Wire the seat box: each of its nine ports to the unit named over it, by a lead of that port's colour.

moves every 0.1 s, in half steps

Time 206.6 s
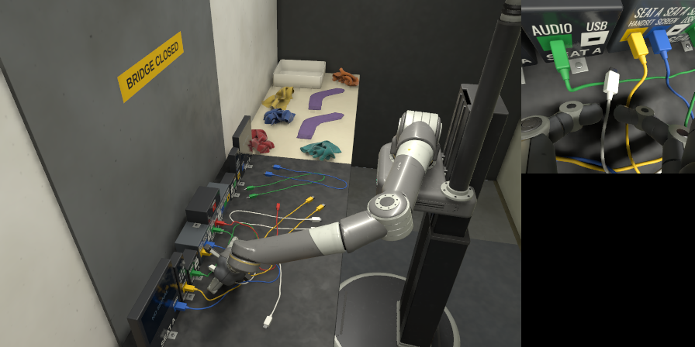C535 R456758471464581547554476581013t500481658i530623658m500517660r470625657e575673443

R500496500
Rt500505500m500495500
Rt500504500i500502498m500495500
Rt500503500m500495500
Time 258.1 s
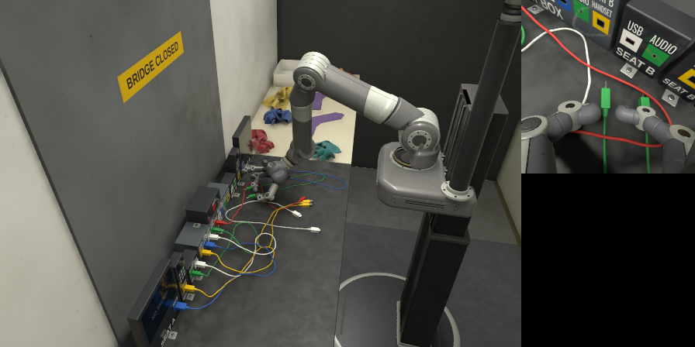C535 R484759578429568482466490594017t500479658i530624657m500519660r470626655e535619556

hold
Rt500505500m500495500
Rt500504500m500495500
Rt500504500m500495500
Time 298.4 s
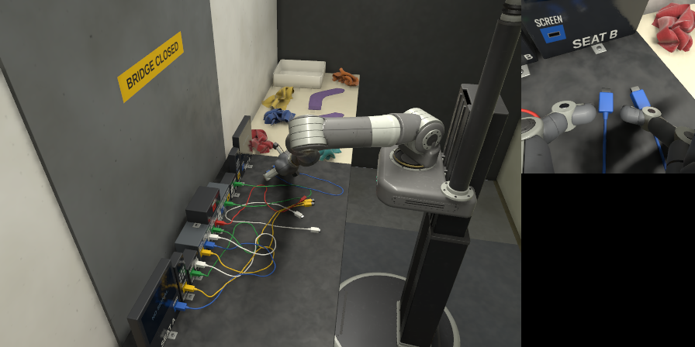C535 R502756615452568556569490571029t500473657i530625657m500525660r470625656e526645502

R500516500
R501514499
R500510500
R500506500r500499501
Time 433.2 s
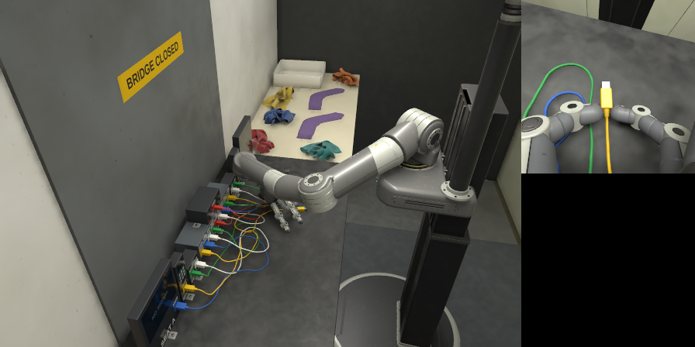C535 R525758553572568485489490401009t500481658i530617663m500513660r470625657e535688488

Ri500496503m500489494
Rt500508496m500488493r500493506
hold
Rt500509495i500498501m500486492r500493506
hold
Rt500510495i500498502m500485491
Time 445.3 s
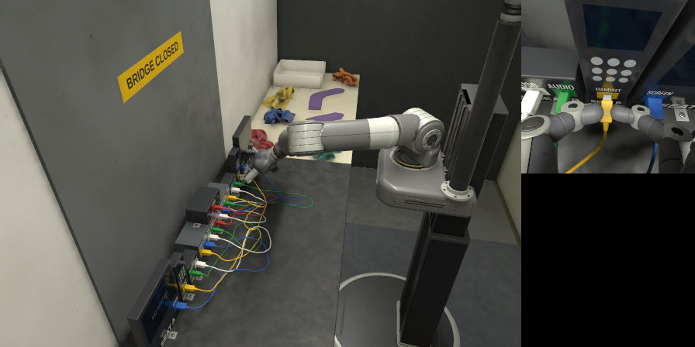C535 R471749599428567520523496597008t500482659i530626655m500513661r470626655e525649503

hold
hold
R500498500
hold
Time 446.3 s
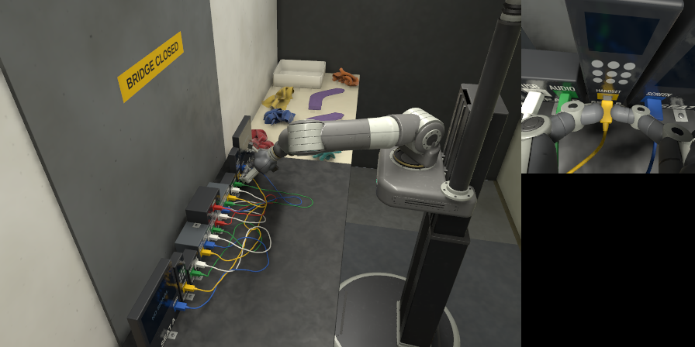C535 R471748599428567520523496597008t500482659i530626655m500513661r470626655e525648503

Rt500499500i500499500m500501500
Rt500498500i500501499m500502500
R499500501t500496500m500504500
Rt500495500i500501499m500505500
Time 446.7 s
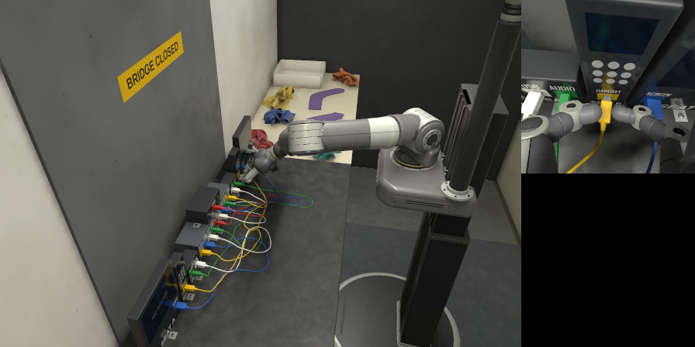C535 R471748599428567520523496597013t500479659i530626656m500516661r470626655e525648502

Rt500492499m500508499r500499501
Rt500495499i500502498
Rt500499499i500500499m500504499
R500500500
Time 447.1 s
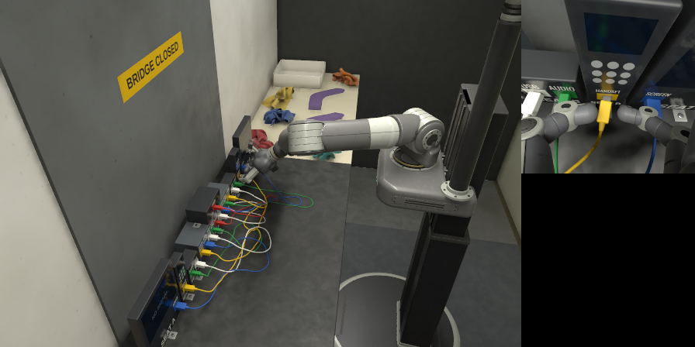C535 R471748599428567520524496597024t500475658i530625657m500522660r470625656e525648502

hold
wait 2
R499500499
R501500499i500503497
R510504496501500499500
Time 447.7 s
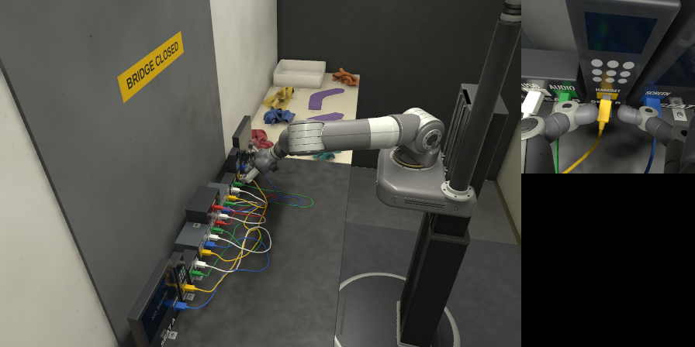C535 R471748599428567520524496597023t500476658i530623659m500522660r470625656e526648502

R518510496502500496500i500503496e502510490
R518514496502502496500i500504495
R514514498i500504496
R507510499
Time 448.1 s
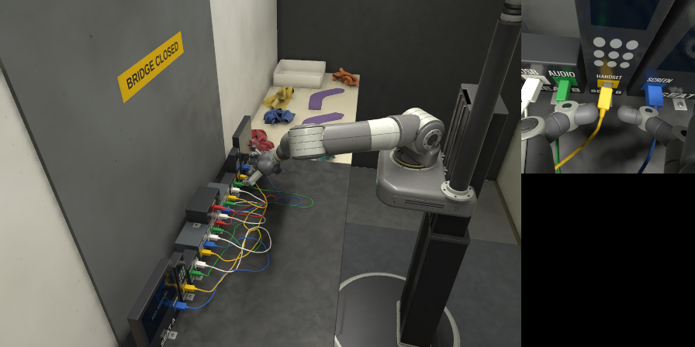C535 R475750598430568522525494597023t500476658i530622660m500522660r470625656e526650500

hold
hold
R501500501
Rt500504500i500503497m500496500
R500502500t500505500m500495500
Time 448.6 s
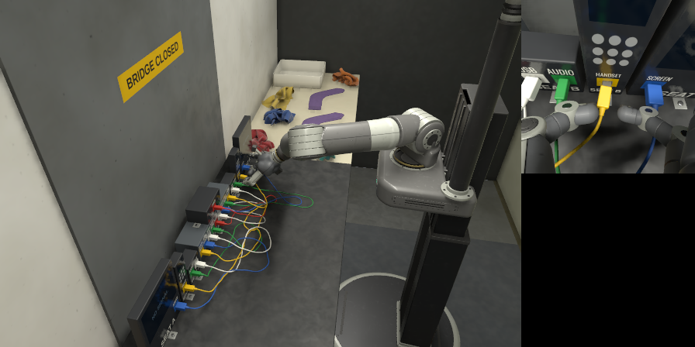C535 R475751598430568522525495597022t500476658i530622659m500522660r470625656e526650500

R500502497t500501500m500495500
R499502499t500499500i500503497m500495500
Rm500495500
Rm500495500
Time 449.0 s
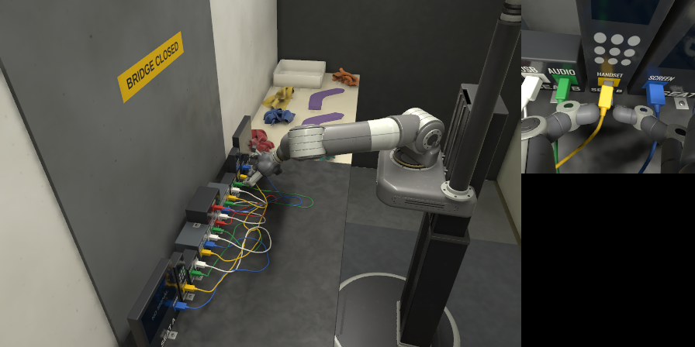C535 R475751598430568522525495597016t500477658i530621660m500516660r470625656e526651500

Rm500495500
Rm500495500
Rt500499500m500495500
Rm500495500
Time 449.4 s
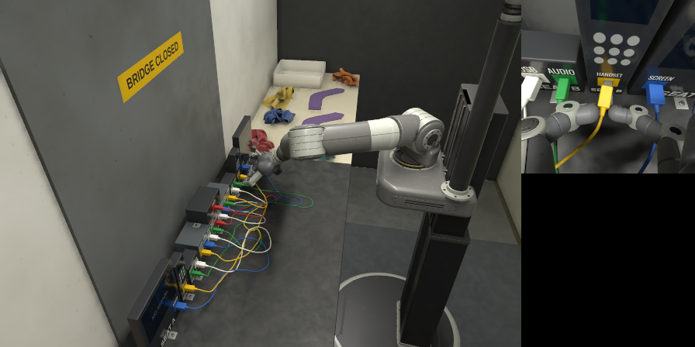C535 R475751598430568522525495597010t500477658i530620661m500510661r470625656e526651500

Rt500502499m500499499
Rt500511496i500502498m500487492r500496503
Rt500520490i500499501m500475481r500494505
Rt500527483i500496504m500464469r500493506
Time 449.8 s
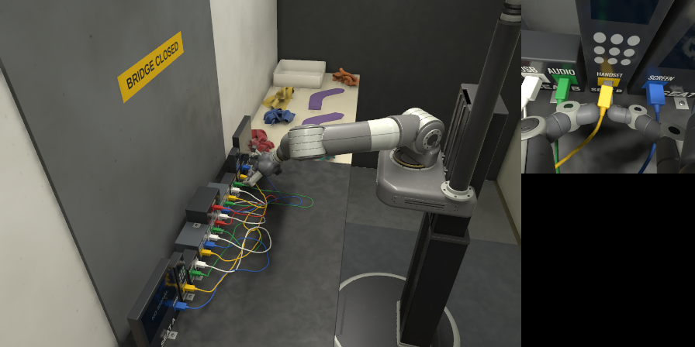C535 R475751598430568522525495597009t500478658i530619662m500510661r470622659e526651500

Rt500527483i500494505m500463468r500492506
Rt500527482i500493506m500462467r500492506
Rt500528481i500492505r500492506
Ri500509492m500461466r500508494
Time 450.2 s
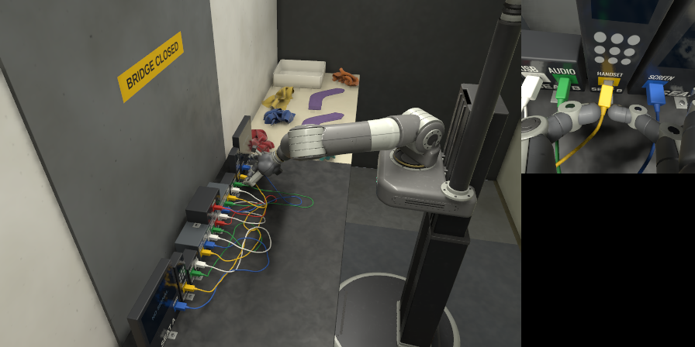C535 R475751598430568522525495597008t500479659i530613667m500510662r470614665e526651500

Ri500509493r500513490
Ri500509493
Ri500508493
Ri500509492m500461465
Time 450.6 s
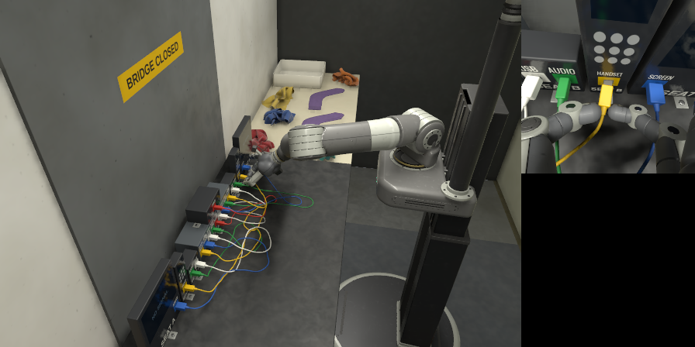C535 R475751598430568522525495597008t500479660i530618663m500510662r470625656e526651500

Rr500501499
hold
hold
hold
hold
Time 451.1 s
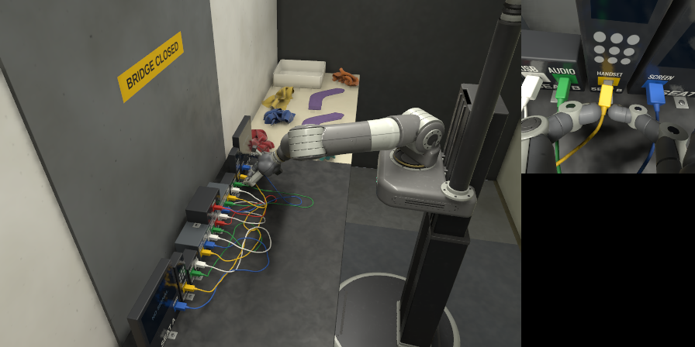C535 R475751598430568522525495597008t500479660i530626656m500510662r470626656e526651500

R499498501500498497500
R500496506499496496500
R500496506500494494500
R498496507
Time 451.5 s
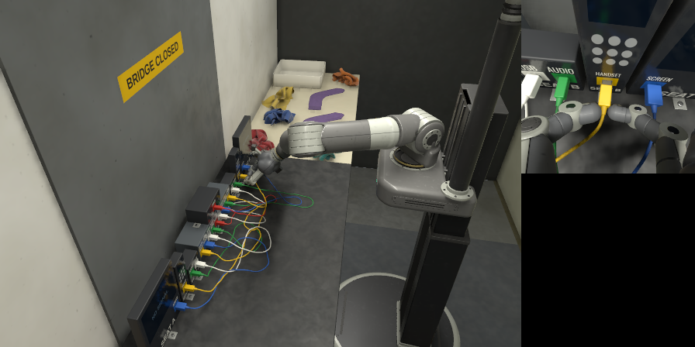C535 R475751599431570519522495597007t500479660i530626656m500510662r470626656e526649502

R496498504500496497500
R493498504
R491498505
R490500504501500501500
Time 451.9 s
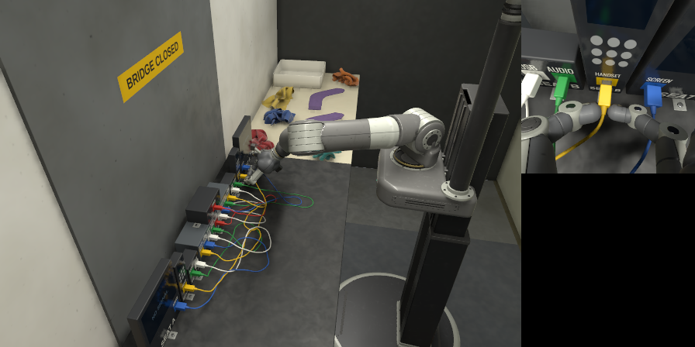C535 R475750599432571518521495598007t500479660i530626656m500510662r470626656e525648503

R489500503
hold
hold
R486500502
R483500502
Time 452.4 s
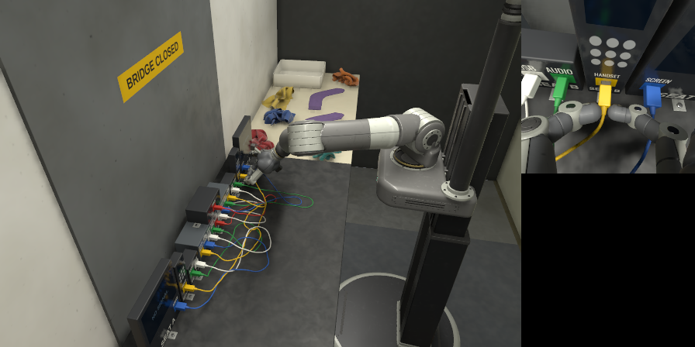C535 R475750599432571518521495598007t500479660i530626656m500510662r470626656e525649503

R480498502
R476498504
R472500505
R473500504
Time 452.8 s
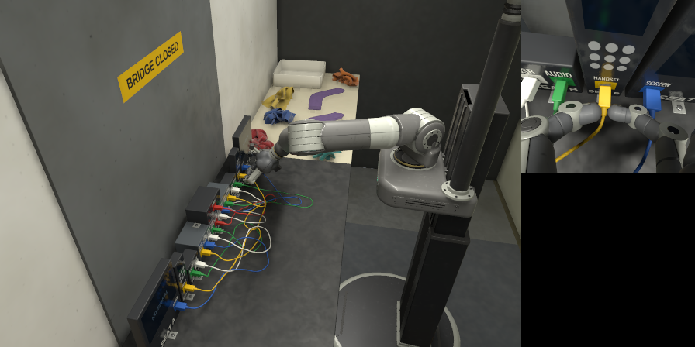C535 R474750600432571518521495598007t500479660i530626656m500510662r470626656e525649504

R477500502
R476500504
R474500502
hold
hold
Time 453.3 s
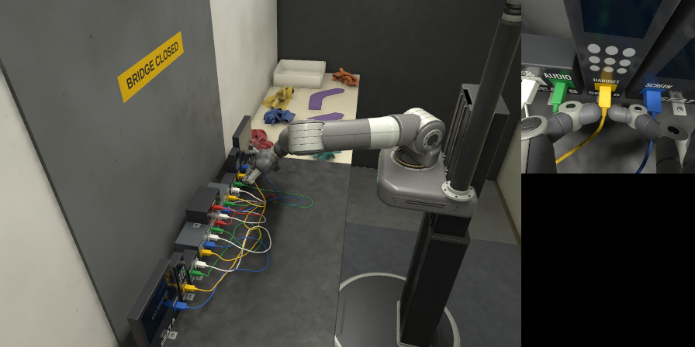C535 R473750600432571519521495598007t500479659i530626656m500510662r470626656e525649504

R484500501t500515491m500477485
R493500498t500500499m500499500
R500500497t500498500m500501500
R504498496t500497500m500503500
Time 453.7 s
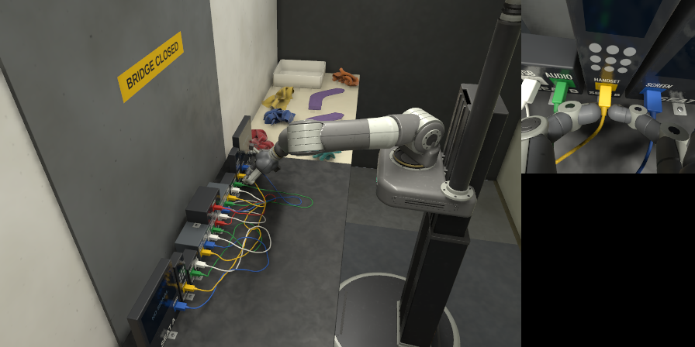C535 R474750599432570519521495598009t500478659i530626656m500511662r470626656e525649503

R506496497t500496500m500504500
R507492499t500493500m500511499
R509484497t500490499i500499501m500515498r500499501
R510472496t500495499m500512499
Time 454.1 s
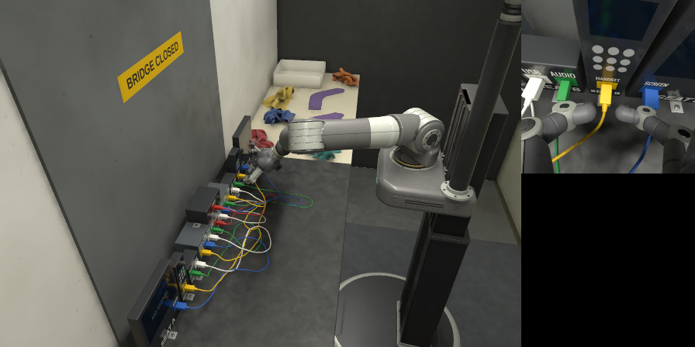C535 R475747599432571519521494598028t500471659i530626656m500522661r470626656e526647502

R513456499t500499499m500506499
R517440500e512456489
R524430499t500502500e514450489
R533424499
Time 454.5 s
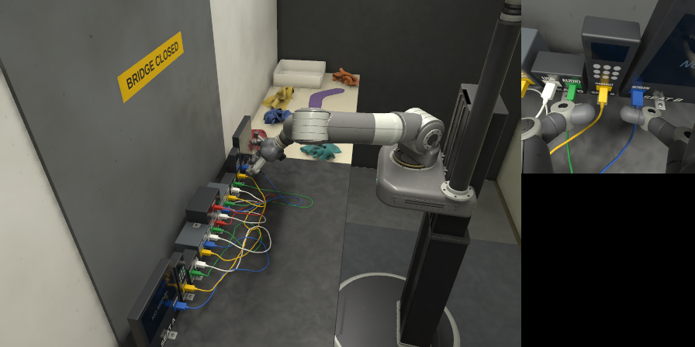C535 R480733598432570519521494598031t500471658i530625657m500525660r470625656e528637500

R542422504
R551424507
R555432509
R555442509
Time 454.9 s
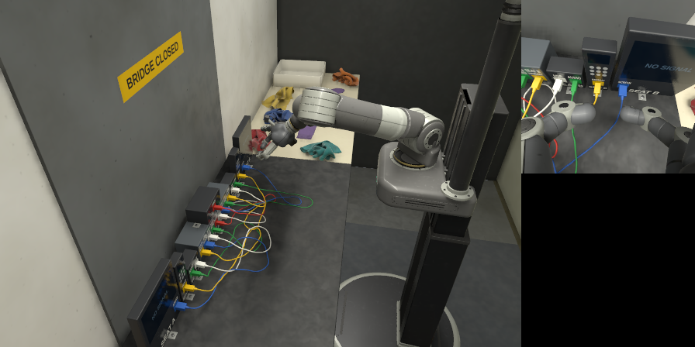C535 R491717600432570519521494598030t500472658i530625657m500525660r470625656e533622500

R546456508
R537468507
R521484505
R507494502
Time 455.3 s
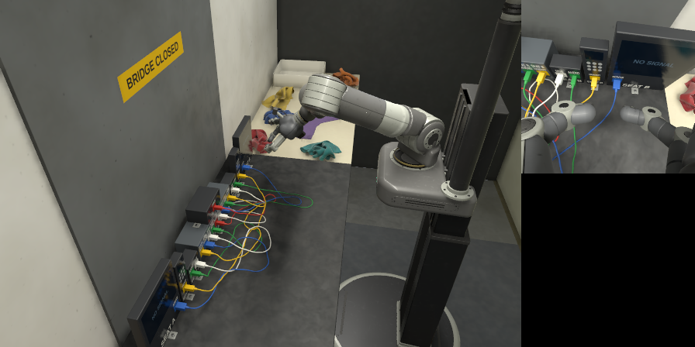C535 R498712601432570519521494598030t500472658i530625657m500525660r470625656e536615502

R500500500
hold
hold
hold
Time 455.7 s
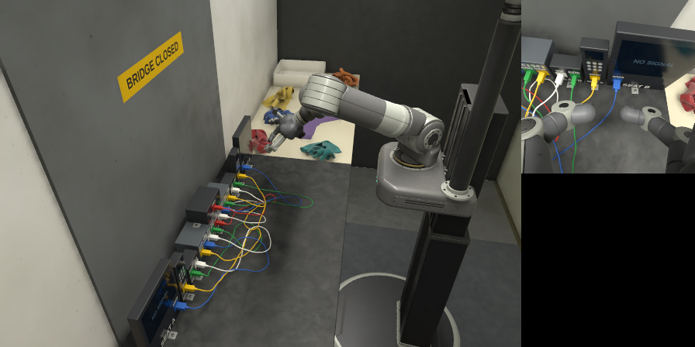C535 R498712601432571519521494598030t500472658i530625657m500525660r470625656e536614502

hold
hold
hold
hold
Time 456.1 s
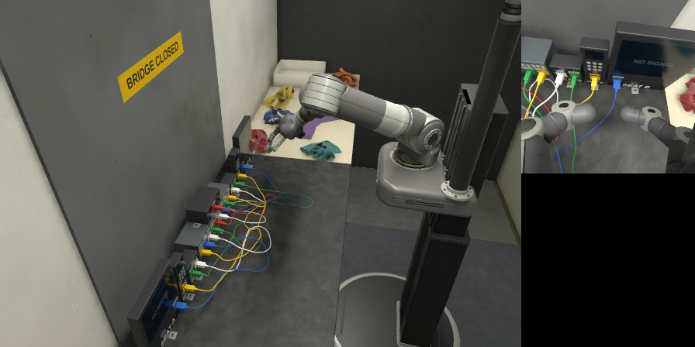C535 R498712601432571519521494598030t500472658i530625657m500525660r470625656e536615502

done
